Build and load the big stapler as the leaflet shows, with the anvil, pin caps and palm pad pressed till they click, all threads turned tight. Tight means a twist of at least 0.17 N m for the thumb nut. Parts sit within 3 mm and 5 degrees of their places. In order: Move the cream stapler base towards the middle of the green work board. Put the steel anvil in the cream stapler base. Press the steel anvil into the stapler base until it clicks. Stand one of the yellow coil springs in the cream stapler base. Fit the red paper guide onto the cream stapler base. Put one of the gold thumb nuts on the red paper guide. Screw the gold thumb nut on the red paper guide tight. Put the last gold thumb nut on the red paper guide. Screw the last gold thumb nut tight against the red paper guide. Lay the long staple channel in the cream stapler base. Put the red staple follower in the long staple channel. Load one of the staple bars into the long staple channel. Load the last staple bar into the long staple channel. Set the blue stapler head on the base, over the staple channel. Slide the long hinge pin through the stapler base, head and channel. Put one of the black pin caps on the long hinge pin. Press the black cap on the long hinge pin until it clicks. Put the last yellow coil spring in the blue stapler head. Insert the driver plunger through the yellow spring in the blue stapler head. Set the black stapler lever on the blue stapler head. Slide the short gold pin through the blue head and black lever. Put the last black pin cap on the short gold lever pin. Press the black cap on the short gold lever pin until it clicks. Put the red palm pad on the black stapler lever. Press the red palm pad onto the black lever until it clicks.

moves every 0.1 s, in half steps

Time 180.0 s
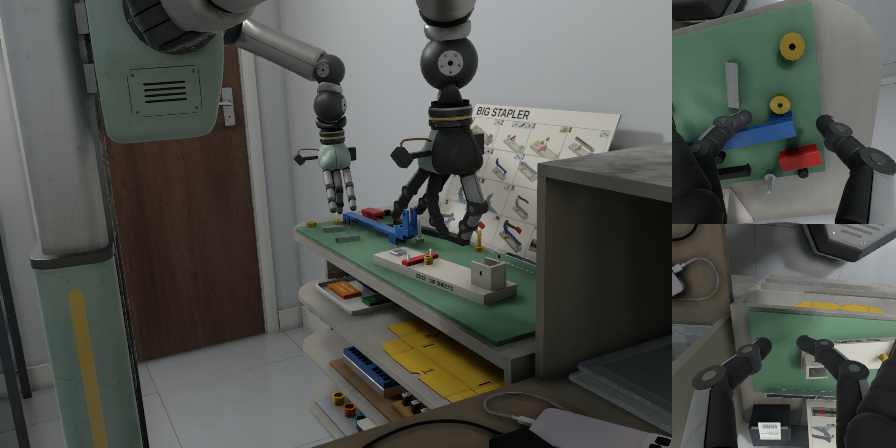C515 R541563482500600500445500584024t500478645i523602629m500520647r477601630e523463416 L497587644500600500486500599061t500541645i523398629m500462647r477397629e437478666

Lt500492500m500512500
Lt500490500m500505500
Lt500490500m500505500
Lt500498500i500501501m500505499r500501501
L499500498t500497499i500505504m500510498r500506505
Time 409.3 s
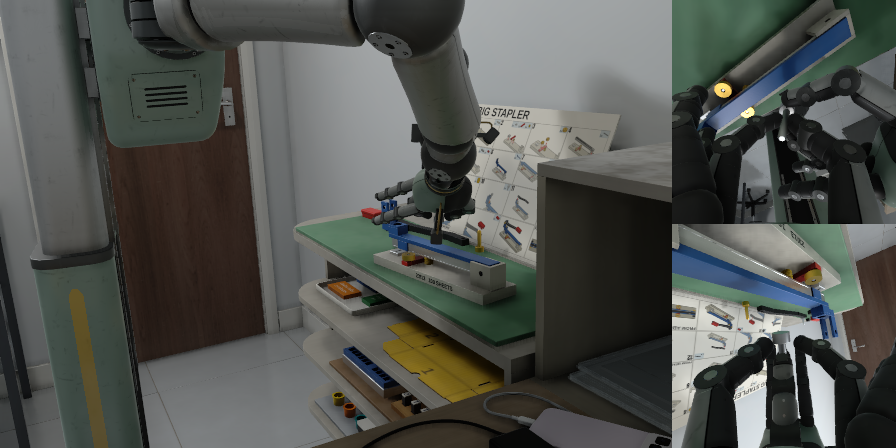C515 R543570529505558582401491512017t500481645i523603629m500516647r477600631e518487408 L543564533490598482490481402002t500512644i523422645m500492646r477421645e506469602

Rt500505500m500494500
Rt500502499m500496499
Rt500505497i500496504m500489495r500500499
Rt500509496i500494505m500484493r500496503
Ri500494505r500494505
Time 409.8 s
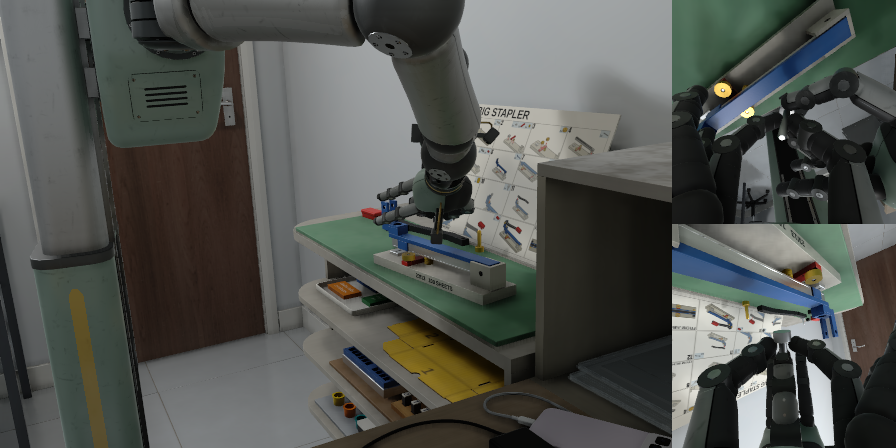C515 R543569529505557582401491512007t500485644i523599633m500509645r477595635e518487408 L542564533490598482490481402002t500512644i523422645m500492646r477421645e506469602

Rt500511496i500494505r500495504
Rt500509496i500494505m500487494r500496503
Rt500510496i500493505m500485493
Ri500494504m500484492r500497502
Rt500508497i500498502m500488495r500499501
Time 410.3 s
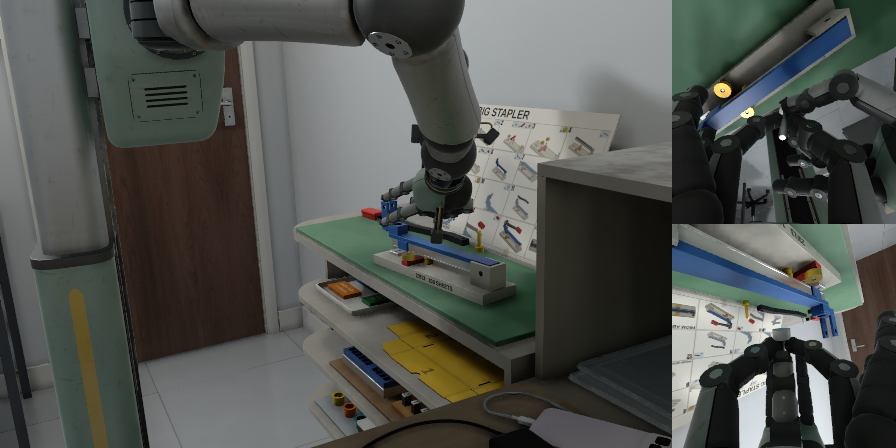C515 R543569529505557582401491512003t500487644i523590639m500508645r477590640e518487408 L543564533490598482490481402002t500512644i523422645m500492646r477421645e507469602

Rt500502499i500502498m500496498r500501500
R497500499500502500500t500499500i500504498m500501500r500502499
hold
Rt500499500m500501500
Rt500499500m500501500
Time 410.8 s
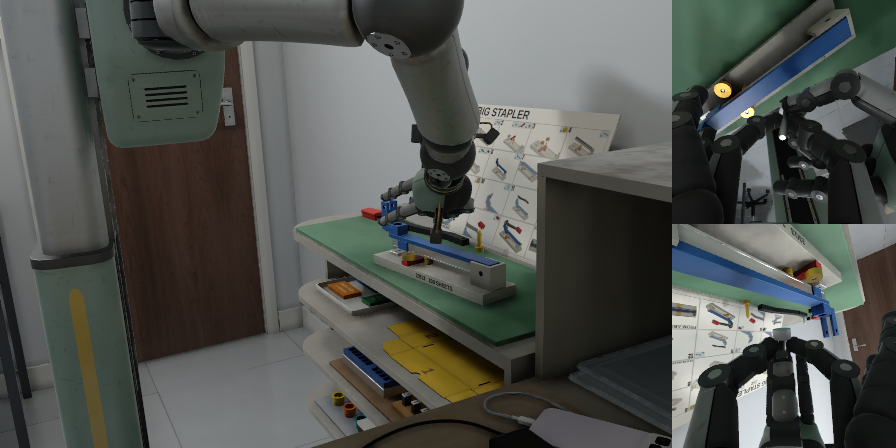C515 R543569529506557582401491513006t500486644i523593637m500510645r477591639e518487408 L543564533490598482490481402002t500512644i523422645m500492646r477421645e507469602

Rt500496500i500501500m500503500
Rt500491500i500503498m500510500r500504497
Rt500488501i500506495m500514501r500507494
Rt500488501i500507495m500513502r500508494
Rt500495501i500506495m500505502r500507494
